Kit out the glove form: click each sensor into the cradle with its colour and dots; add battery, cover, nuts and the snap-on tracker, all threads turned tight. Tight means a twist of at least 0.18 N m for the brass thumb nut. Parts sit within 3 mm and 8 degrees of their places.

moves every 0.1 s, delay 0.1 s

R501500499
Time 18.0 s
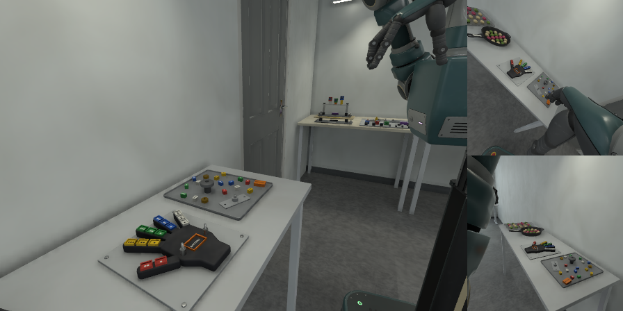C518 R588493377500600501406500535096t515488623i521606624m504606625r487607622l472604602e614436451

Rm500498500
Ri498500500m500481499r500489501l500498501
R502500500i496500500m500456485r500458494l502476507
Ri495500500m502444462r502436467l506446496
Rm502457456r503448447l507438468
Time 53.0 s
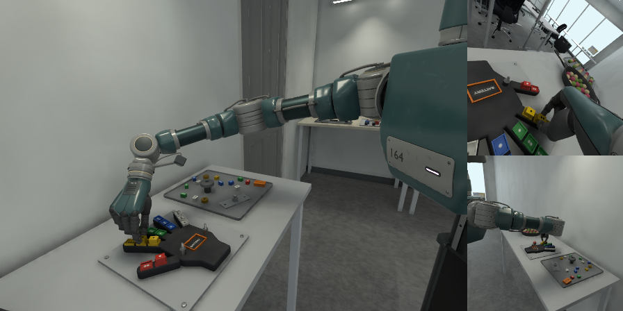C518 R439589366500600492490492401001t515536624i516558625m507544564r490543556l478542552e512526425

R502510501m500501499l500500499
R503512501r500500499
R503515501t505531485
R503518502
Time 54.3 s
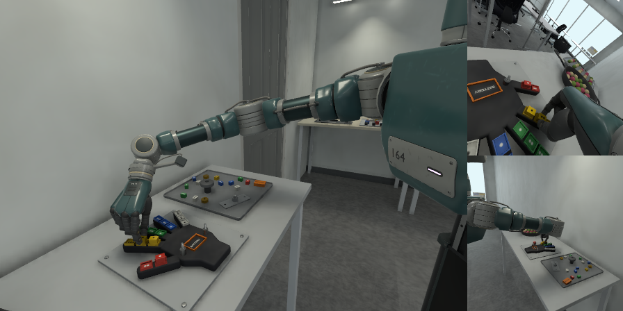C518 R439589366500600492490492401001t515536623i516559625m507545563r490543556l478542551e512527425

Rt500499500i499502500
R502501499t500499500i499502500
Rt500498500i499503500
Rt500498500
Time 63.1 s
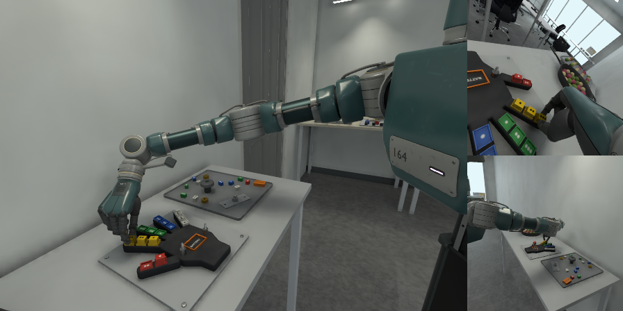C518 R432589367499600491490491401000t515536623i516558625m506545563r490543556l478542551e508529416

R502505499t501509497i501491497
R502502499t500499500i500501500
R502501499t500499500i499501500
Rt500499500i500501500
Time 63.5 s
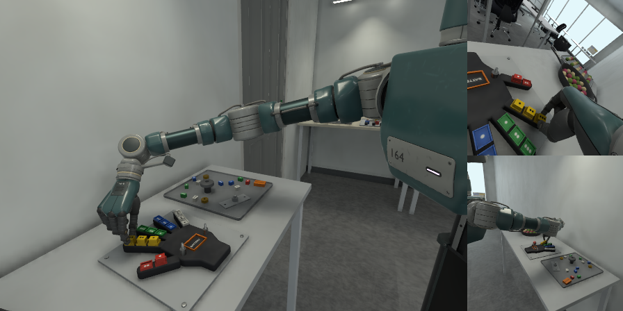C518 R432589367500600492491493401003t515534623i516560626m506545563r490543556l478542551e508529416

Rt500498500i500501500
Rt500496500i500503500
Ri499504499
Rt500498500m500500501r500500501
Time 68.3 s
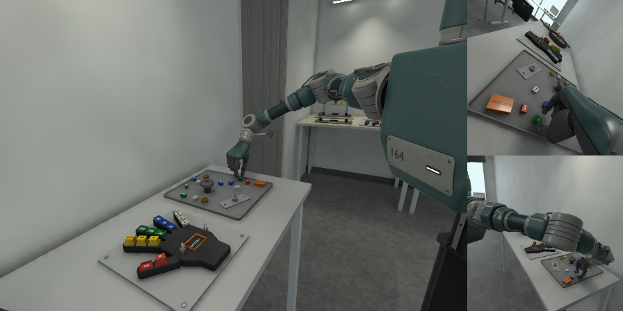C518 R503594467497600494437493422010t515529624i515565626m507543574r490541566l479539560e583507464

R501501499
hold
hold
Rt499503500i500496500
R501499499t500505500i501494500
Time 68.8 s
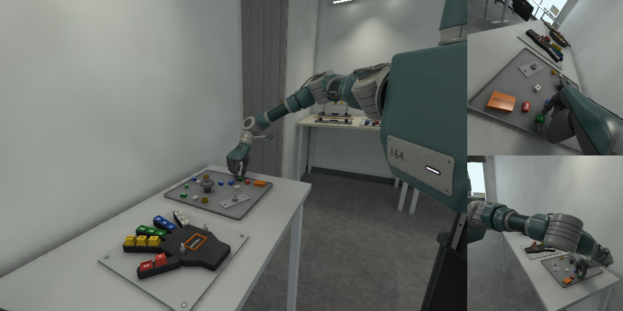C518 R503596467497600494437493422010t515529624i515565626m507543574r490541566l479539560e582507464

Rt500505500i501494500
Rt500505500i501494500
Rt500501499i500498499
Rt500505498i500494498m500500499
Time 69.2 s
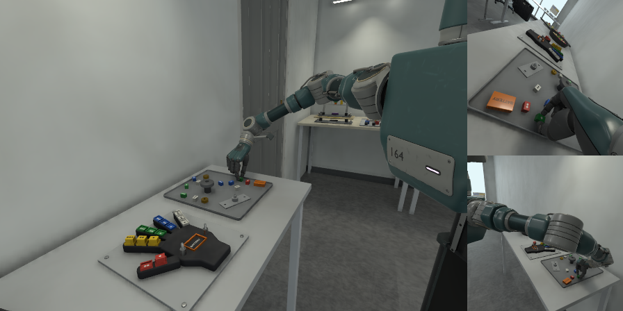C518 R503596467497600494437493422003t515533625i516560626m507543574r490541566l479539560e582507464

Rt501509497i501490496m500500497r500500497l500500498
Rt501511497l501500497
Rm500500497r500500497
Rm500500497r500500497l501501497
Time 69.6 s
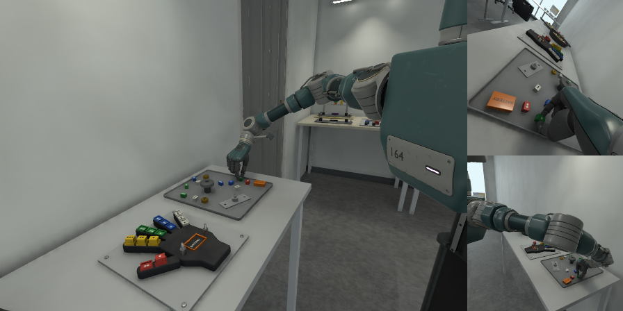C518 R503596467497600494437493422002t515534624i516558625m507543572r490541564l479539558e582507464

Rm500500497
Rm500500497r500500497l500500498
Rm500500497r500501497l500500498
R501498499
R501489498m500500497r500501497l500501498
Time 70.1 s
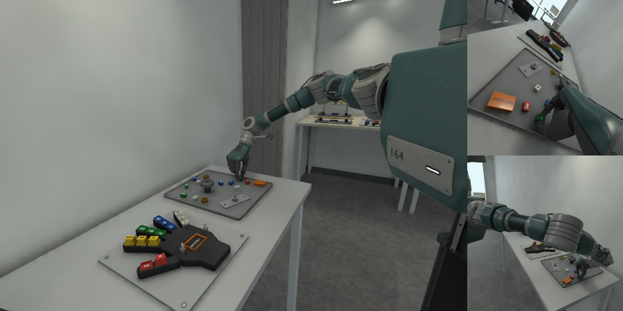C518 R503596467497600494437493422002t515534624i516558625m507544567r490541559l479539554e582507464

R500478495
R493469485500499501500m500500497r500501498l500501498
R485466472500498500500
R476475458500497500500
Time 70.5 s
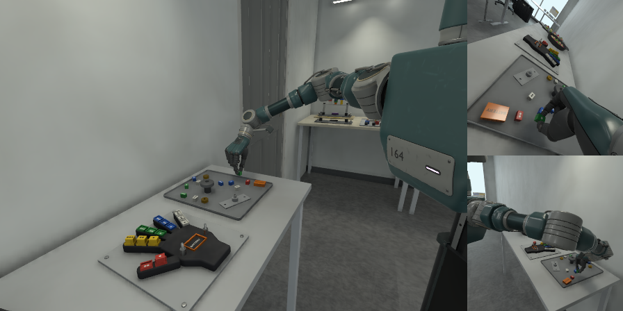C518 R501586463496600494438493422002t515534624i516558625m507544564r490542557l478540552e585505464

R470487448500496500500m500501499r500501499l500501499
R467496444500495500500
R467499444500494500500
R467499444500494500500
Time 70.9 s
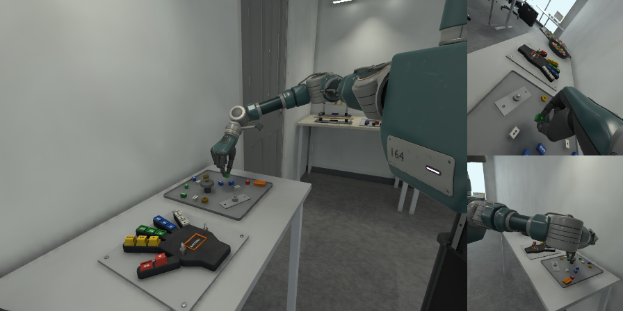C518 R488581442497600494444493418003t515534624i516558625m507545563r490543556l478541551e580508464

R468499443500494501500e463515496
R468499444500494501500
R467498444500494501500
R468500444500494500500
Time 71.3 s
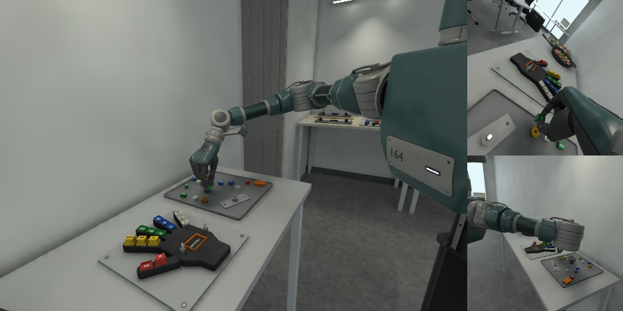C518 R473581418497600494452493413003t515534624i516558625m507545563r490543556l478542551e564515462

R468500444500495500500
R468499444500495500500
R468499445500495501500e453508475
R470500448500495501500
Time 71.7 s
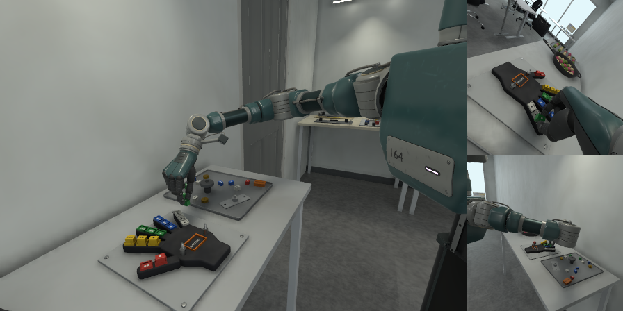C518 R459581394498600494459494409003t515534624i516558625m507545563r490543556l478542551e544521454

R473502452
R481506465500498500500
R489509479
R496506491
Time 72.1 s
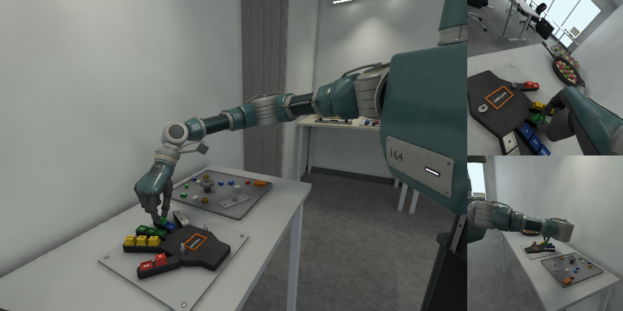C518 R448583376499600494463494407003t515534624i516558625m507545563r490543556l478542551e527524443

R500502496
hold
hold
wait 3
R502500500
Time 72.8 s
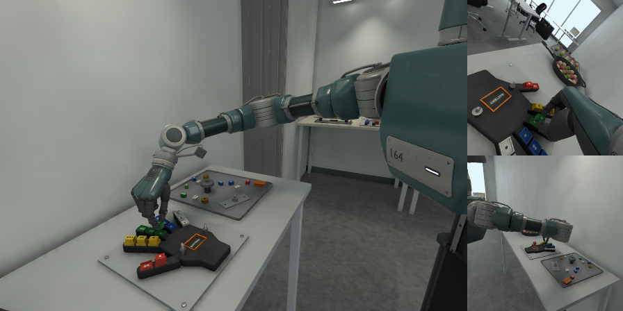C518 R448584375498600494463493407003t515534624i516558625m507545563r490543556l478542551e526525441

hold
hold
hold
R500505499
R500511498500501500500
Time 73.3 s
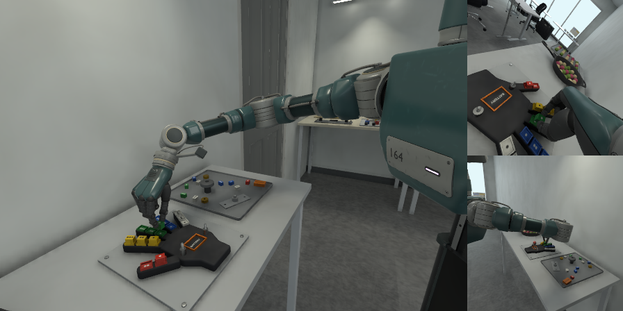C518 R448584375498600494463493407003t515534624i516558625m507545563r490543556l478542551e526525441

R500512498
R501508499
hold
hold
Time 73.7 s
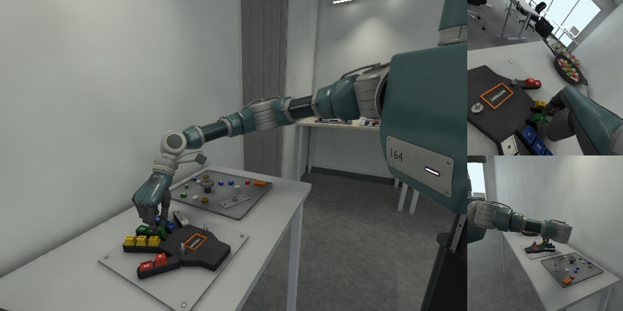C518 R448589375498600493462493408002t515534624i516558625m507545563r490543556l478542551e526528440

R501501499
hold
Rt501513496i502487496l500500501
R501502499t502523491i504477490m500500501r500500501l501500501
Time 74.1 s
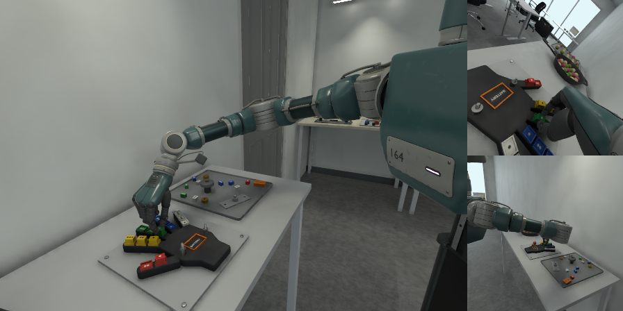C518 R448589375498600493462493408002t515534624i516558625m507545563r490543556l478542551e526528440

R501503499t504533484i506468483
R502505500i506468483
R503507500i505468482r499500499
R503509500m500500499
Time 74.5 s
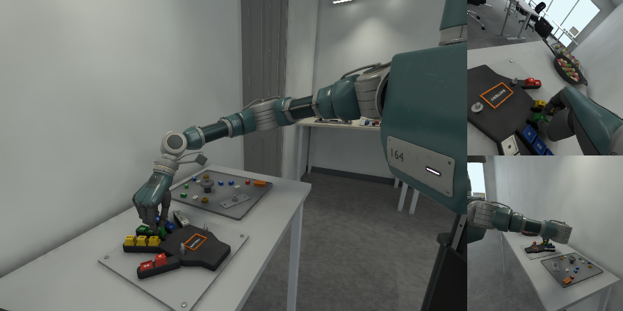C518 R448589375498600493462493408000t515536623i517558625m507545564r490543557l479542552e526528440

R503512501l500500499
R503515501
R503517501
R504519502
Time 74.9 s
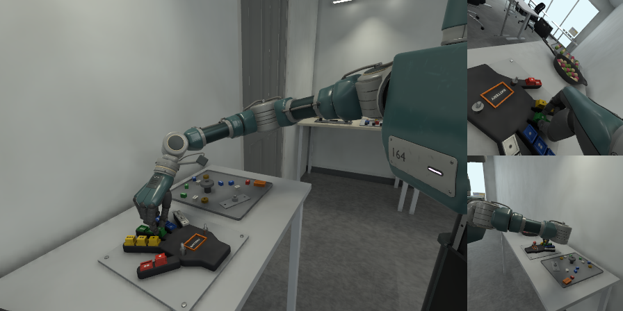C518 R448590375497600492462492408000t514536623i516558625m507545563r490543556l478542551e526528440

R503520502e500504499
hold
R503518501
R502514501
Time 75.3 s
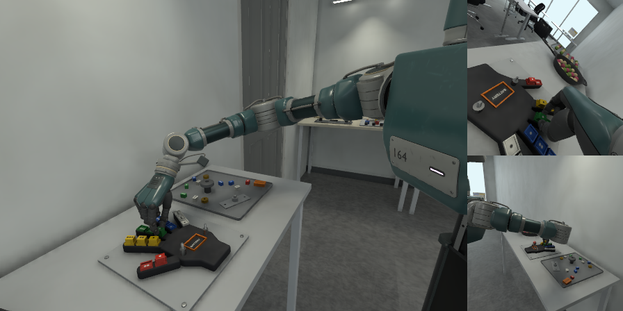C518 R448590375497600492462491408000t514537623i516559625m507545563r490543556l478542551e526528440

R501508500t503524490i505474488
R501504499t501508497i502491497
R501501499t500499500i500501500
R501501499
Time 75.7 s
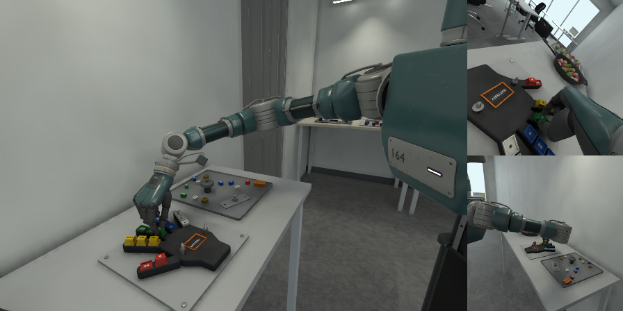C518 R448589375498600493462493408001t515536623i516559625m507545563r490543556l478542551e526528440

Rt499499500i499502500
Rt499498500i499502500
Rt500498500i500503500
R501497499t500498500i500502500
R502489500t500498500m500500502r500499502l500499501
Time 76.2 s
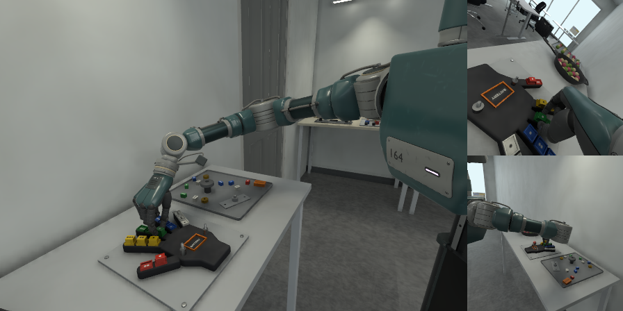C518 R448590375498600493462493408006t514533623i515562625m507545563r490543556l478542551e526528440

R505481504500499501500t501498501m500499505r500499504l500499503
R516479517500495500500t501498501m500499504l501498506
R526482532500491500500m499499507r500499506
R534489543500486500500t500499500m499500504l501500502e528492522
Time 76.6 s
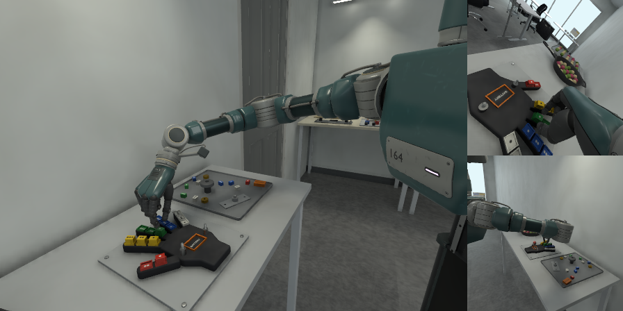C518 R450584378498600494465493406008t515531624i515564625m507544567r490542559l478540554e529525443

R538495548500481500500t500499500m499501504r500500503l500500502e526493519
R538499549500477500500m500500502r500500502l500500502e523495515
R538500549500474499500m500500502r500500502l501499503
R538500550500473499500m500500502l500500502
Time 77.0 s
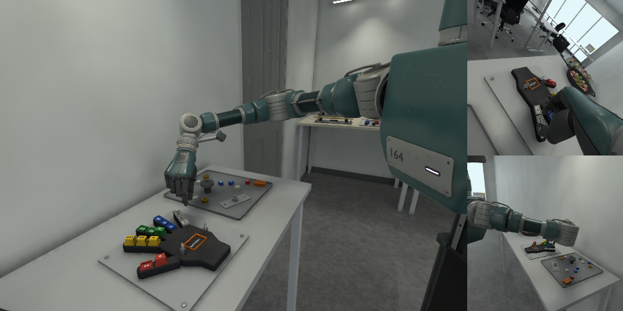C518 R463581396499600493486493401009t515530624i515564625m506544571r490541563l478540557e541522452

R539500550501474499500m500500502r500500502l501500501
R539501550501474499500m500500502l500500501
R539500549500473499500r500499501
R539500550500473499500
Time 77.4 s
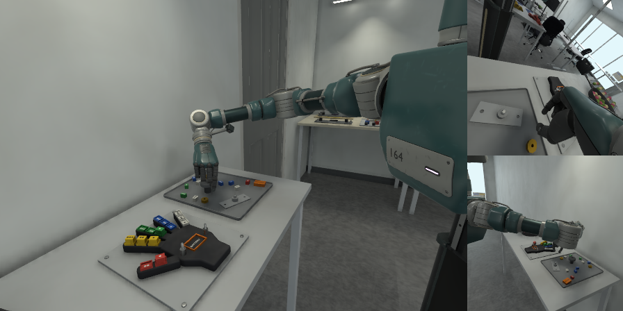C518 R481581421502600493529493405009t515529624i515564625m506543573r490541566l479539559e549520457

R539501550501474499500
R539501549501475499500e513493505
R538503549501476499500e513492505
R535510545501479499500
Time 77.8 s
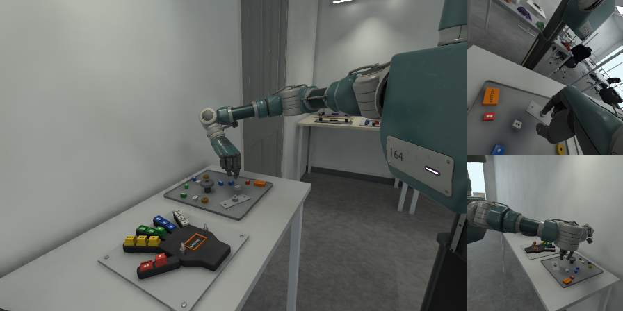C518 R496581440504600494559492420009t515529624i515564625m506543574r490540566l478539560e556518459

R530518538501484499500
R519522524501490499500
R509522510501495500500
R503514501501497500500
